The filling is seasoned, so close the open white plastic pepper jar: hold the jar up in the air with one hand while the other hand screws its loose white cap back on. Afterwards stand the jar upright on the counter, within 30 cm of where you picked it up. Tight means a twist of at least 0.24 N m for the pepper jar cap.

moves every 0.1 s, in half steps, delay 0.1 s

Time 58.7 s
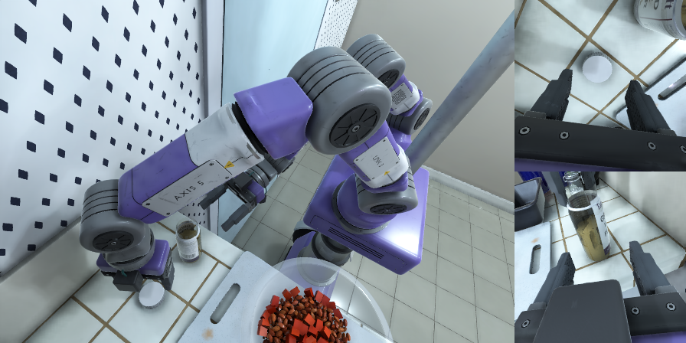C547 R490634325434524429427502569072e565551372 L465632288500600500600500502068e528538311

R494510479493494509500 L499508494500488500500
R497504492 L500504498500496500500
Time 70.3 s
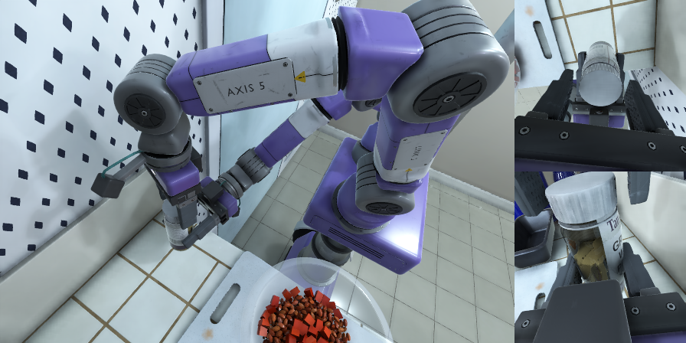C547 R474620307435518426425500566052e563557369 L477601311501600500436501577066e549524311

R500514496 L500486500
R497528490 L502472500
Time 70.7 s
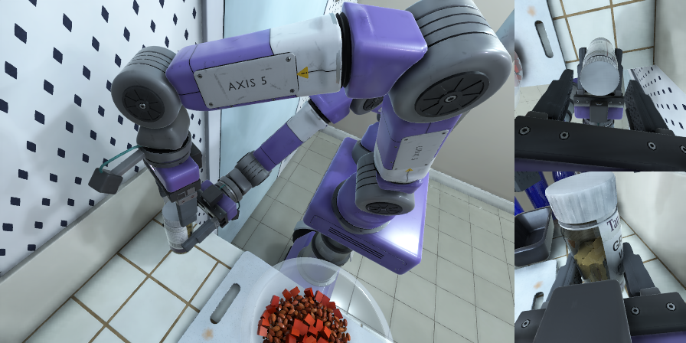C547 R474623306435518426425500566052e562560368 L477598311501600500436501577066e550523311

R494562485 L535448508
R497556490e490548485 L548454511
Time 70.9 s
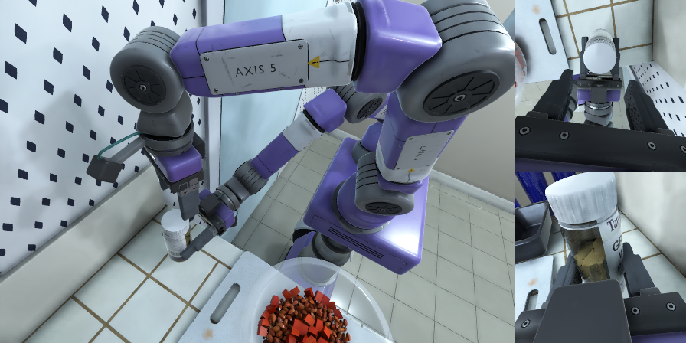C547 R473629304435518426425500566052e561565366 L479592311501600500436501577066e553523310

R500542496 L554466512
R500526498 L547478509
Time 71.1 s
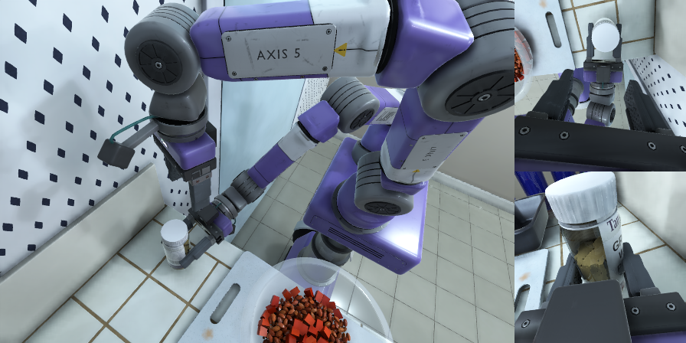C547 R472636303435518426425500566052e559571365 L484587312501600500436501577066e558521309

R500514500 L533486506
L517494504
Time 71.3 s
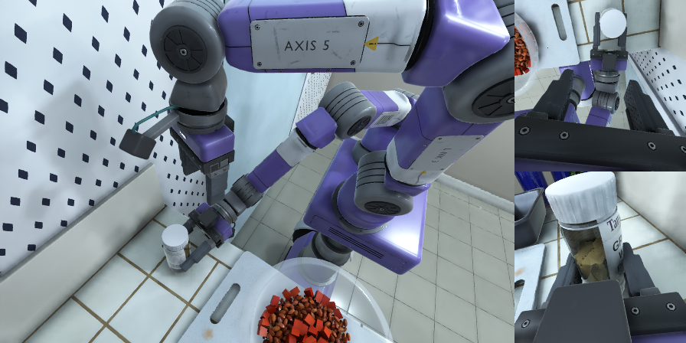C547 R472639303435518426425500566052e559574364 L490584313501600500436501577066e564520308

R500502500 L506498501
hold
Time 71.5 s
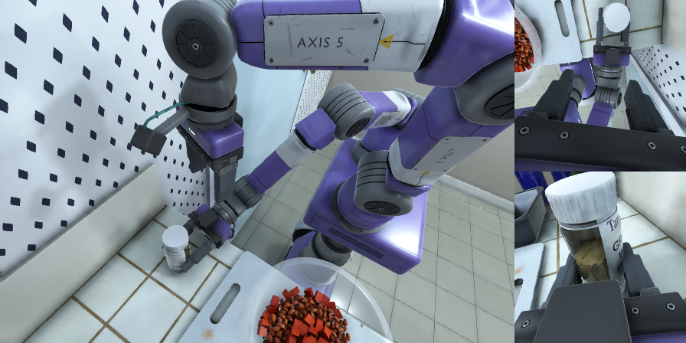C547 R472639303435518426425500566052e558574364 L492584314501600500436501577066e566520307

hold
hold
R500502500500500500520
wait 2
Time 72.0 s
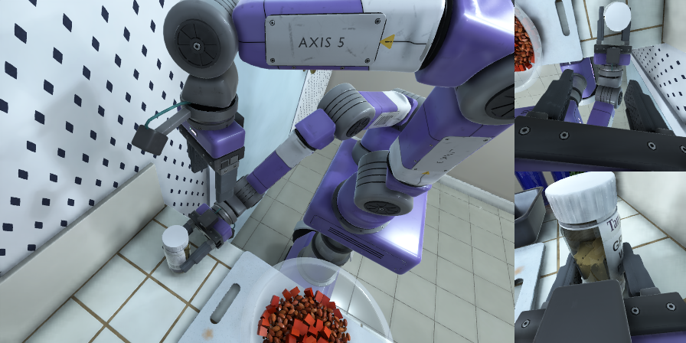C547 R472639303435518426425500566052e558574364 L492584314501600500436501577066e566520307

hold
hold
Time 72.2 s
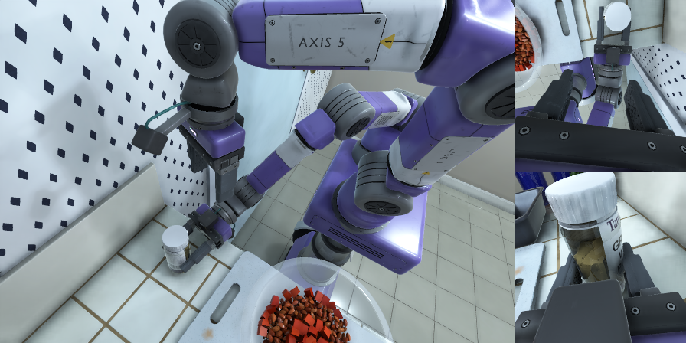C547 R472640303435518426425500566058e558574364 L492584314501600500436501577066e566520307

hold
hold
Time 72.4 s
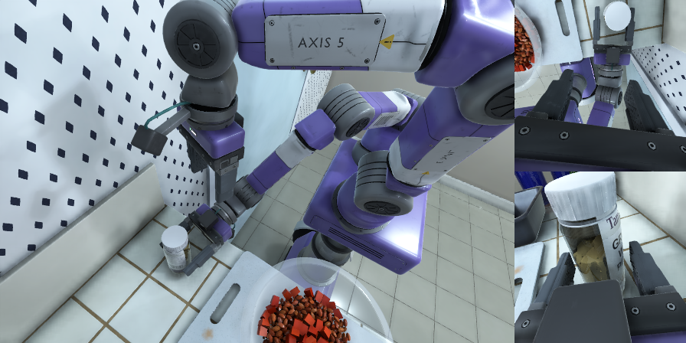C547 R472640303435518426425500566072e558574364 L492584314501600500436501577066e566520307

hold
R502498504
R509498509
R518494520
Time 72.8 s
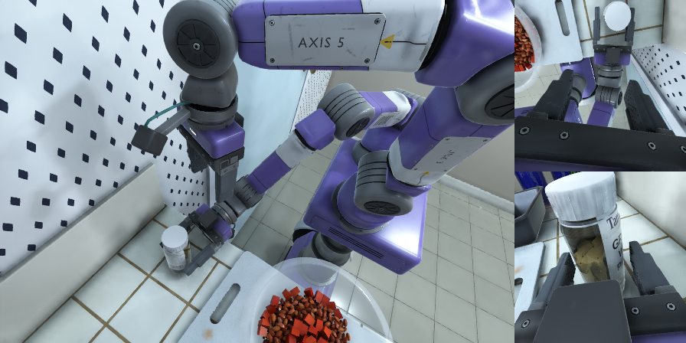C547 R473640303435518426425500566072e558574364 L492584314501600500436501577066e566520307

R528490533
R537484544
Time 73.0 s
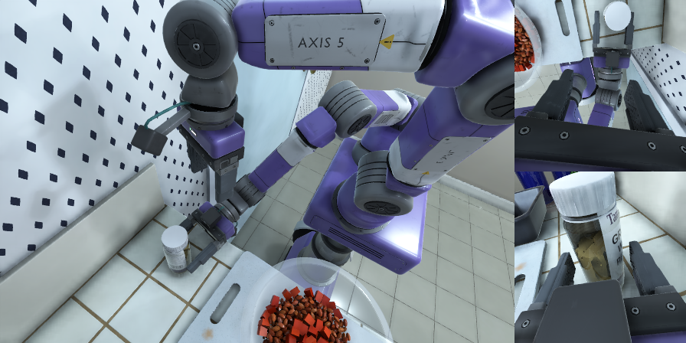C547 R475639305435518426425500566072e559572365 L492584314501600500436501577066e566520307

R546476551e515448512
R548470553e520444514
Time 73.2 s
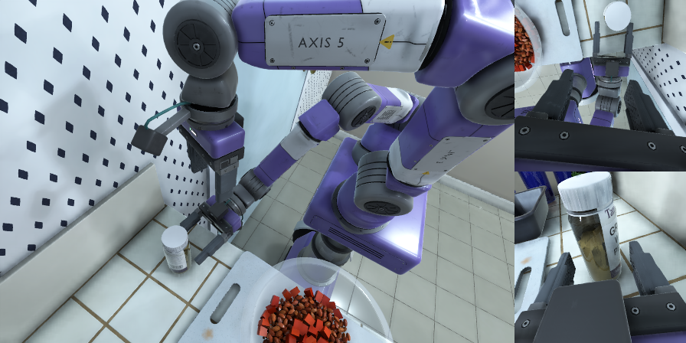C547 R479638310435518426425500566072e560567366 L492584314501600500436501577066e566520307

R544464549e518446518
R533468539e516454516
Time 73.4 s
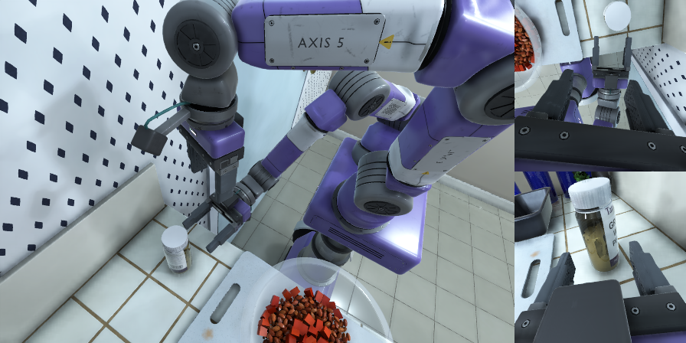C547 R484634316435518426425500566072e562561368 L492584314501600500436501577066e566520307

R521476526
R512486515
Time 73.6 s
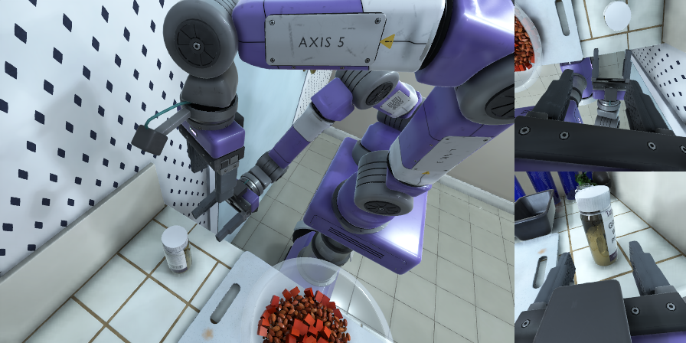C547 R488631320435518426425500566072e564556369 L492583314501600500436501577066e566519307

hold
hold
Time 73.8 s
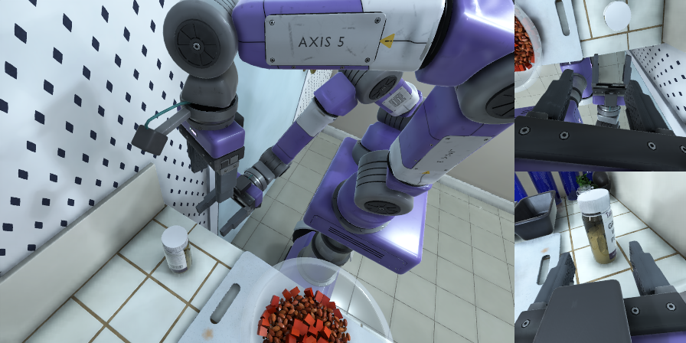C547 R490629322435518426425500566072e565553370 L492584314501600500436501577066e566519307

hold
hold
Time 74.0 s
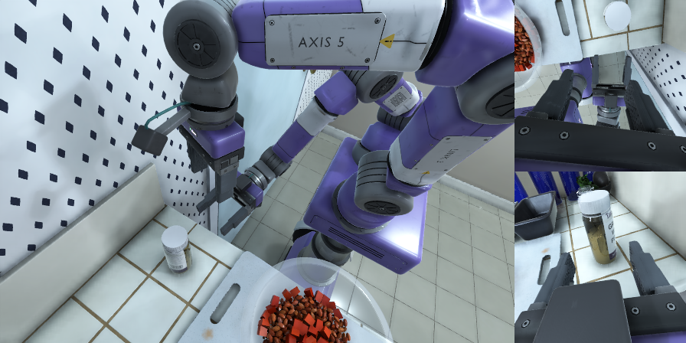C547 R490629322435518426425500566072e565553371 L492584314501600500436501577066e566519307

hold
hold
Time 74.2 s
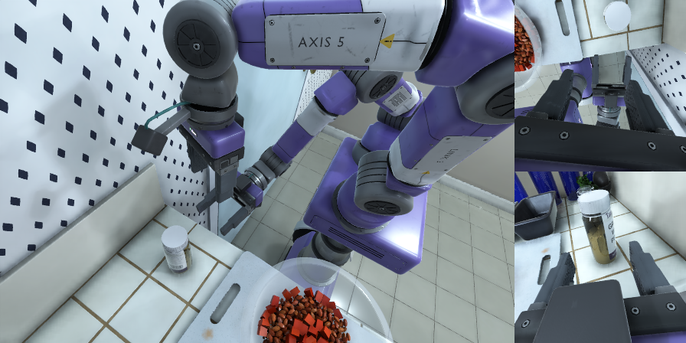C547 R490629322435518426425500566072e565553371 L492584314501600500436501577066e566519307

hold
hold
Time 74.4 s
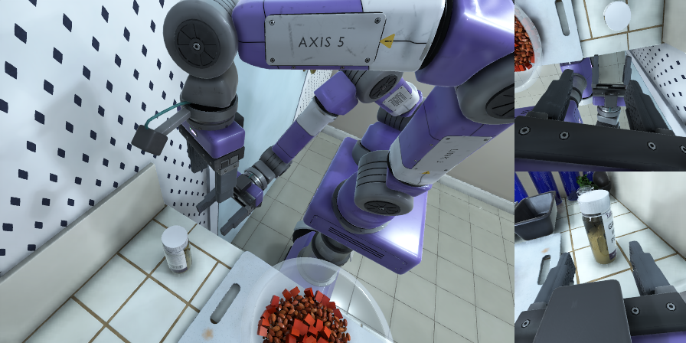C547 R490629322435518426425500566072e565553371 L492584314501600500436501577066e566519307

hold
hold
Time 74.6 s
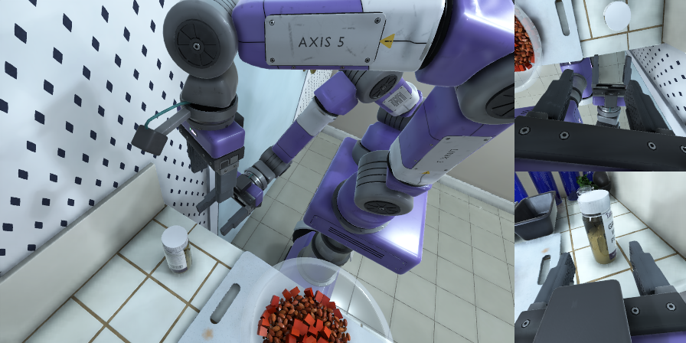C547 R490629322435518426425500566072e565553371 L492584314501600500436501577066e566519307

done
